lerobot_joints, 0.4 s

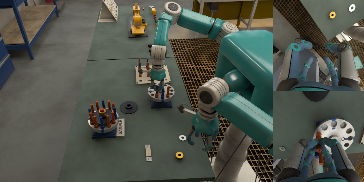R joints 101 54 -97 105 -77 71 38, 447 -174 137, 0 0 -100, -87 -49 0, 5, tips 0 -8 123, 9 0 122, 0 11 123, -10 0 122. L joints 81 74 -55 111 -76 102 -33, 421 295 259, 1 0 -100, 0 -100 0, 45, tips 0 29 123, 29 0 123, 0 -29 123, -29 0 123. Torso joints 417. Base. Camera 722 765 890, -14 -77 -62, -98 19 -2
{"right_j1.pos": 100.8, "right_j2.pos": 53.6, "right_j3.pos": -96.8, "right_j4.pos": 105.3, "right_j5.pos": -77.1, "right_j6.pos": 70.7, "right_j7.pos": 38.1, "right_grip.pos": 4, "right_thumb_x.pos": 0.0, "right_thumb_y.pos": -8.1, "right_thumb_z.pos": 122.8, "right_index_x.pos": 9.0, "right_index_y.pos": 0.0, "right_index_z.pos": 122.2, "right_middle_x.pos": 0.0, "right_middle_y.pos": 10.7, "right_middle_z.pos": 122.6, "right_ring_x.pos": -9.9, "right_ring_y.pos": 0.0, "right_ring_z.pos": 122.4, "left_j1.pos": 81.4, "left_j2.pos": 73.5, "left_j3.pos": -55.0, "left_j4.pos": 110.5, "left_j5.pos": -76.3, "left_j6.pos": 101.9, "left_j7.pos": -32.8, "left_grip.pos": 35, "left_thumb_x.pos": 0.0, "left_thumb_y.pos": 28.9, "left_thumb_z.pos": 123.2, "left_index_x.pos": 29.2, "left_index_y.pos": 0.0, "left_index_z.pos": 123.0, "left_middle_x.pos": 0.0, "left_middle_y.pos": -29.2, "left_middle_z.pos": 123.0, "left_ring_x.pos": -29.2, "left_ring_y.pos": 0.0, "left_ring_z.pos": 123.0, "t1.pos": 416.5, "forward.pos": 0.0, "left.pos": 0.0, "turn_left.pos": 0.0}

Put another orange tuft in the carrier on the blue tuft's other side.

{"right_j1.pos": 100.0, "right_j2.pos": 53.3, "right_j3.pos": -97.2, "right_j4.pos": 105.4, "right_j5.pos": -78.1, "right_j6.pos": 69.9, "right_j7.pos": 38.4, "right_grip.pos": 5, "right_thumb_x.pos": 0.0, "right_thumb_y.pos": -9.4, "right_thumb_z.pos": 122.9, "right_index_x.pos": 10.2, "right_index_y.pos": 0.0, "right_index_z.pos": 122.3, "right_middle_x.pos": 0.0, "right_middle_y.pos": 11.7, "right_middle_z.pos": 122.6, "right_ring_x.pos": -11.0, "right_ring_y.pos": 0.0, "right_ring_z.pos": 122.5, "left_j1.pos": 81.4, "left_j2.pos": 73.5, "left_j3.pos": -55.0, "left_j4.pos": 110.5, "left_j5.pos": -76.3, "left_j6.pos": 101.9, "left_j7.pos": -32.8, "left_grip.pos": 36, "left_thumb_x.pos": 0.0, "left_thumb_y.pos": 29.7, "left_thumb_z.pos": 123.7, "left_index_x.pos": 29.4, "left_index_y.pos": 0.0, "left_index_z.pos": 123.6, "left_middle_x.pos": 0.0, "left_middle_y.pos": -29.4, "left_middle_z.pos": 123.6, "left_ring_x.pos": -29.4, "left_ring_y.pos": 0.0, "left_ring_z.pos": 123.6, "t1.pos": 416.5, "forward.pos": 0.0, "left.pos": 0.0, "turn_left.pos": 0.0}
